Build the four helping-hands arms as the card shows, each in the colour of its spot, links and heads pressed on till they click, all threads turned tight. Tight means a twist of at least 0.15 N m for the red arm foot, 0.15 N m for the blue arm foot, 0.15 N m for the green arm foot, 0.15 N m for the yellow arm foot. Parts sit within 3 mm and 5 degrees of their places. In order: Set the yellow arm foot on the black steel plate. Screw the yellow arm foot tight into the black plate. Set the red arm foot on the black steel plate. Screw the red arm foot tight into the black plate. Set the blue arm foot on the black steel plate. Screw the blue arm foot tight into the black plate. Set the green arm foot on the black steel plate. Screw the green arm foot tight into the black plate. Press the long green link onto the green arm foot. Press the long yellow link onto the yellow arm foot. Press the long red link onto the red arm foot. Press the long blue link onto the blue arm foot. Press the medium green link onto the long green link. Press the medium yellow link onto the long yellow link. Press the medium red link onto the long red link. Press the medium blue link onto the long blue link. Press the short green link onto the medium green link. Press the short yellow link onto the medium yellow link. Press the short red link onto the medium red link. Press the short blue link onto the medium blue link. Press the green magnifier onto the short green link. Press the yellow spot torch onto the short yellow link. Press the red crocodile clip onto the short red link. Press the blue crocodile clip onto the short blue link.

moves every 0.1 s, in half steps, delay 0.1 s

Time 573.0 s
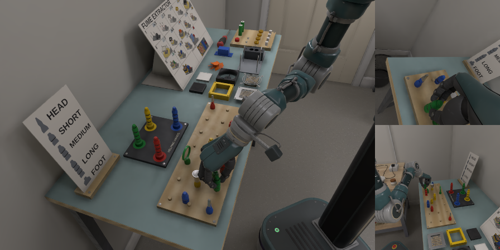C544 R512648350500600500406500467010t515535624i523560625m505560625r490541558l479541553e586621422

R469416524t501516494i499491497r500501499
R446434544t501517494m500491496l500501499
R428460557t501518494r499501499
R417476564i498491497r499501499
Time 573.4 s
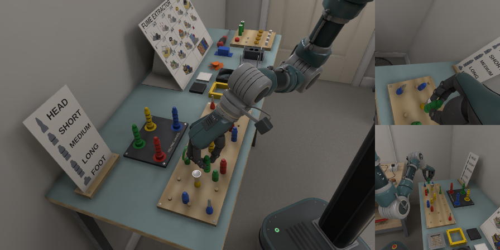C544 R502635358500600500406500467010t515535624i524560625m506559625r490542557l478542551e576619423

R417480564
R417482564
R417482566
R417480566
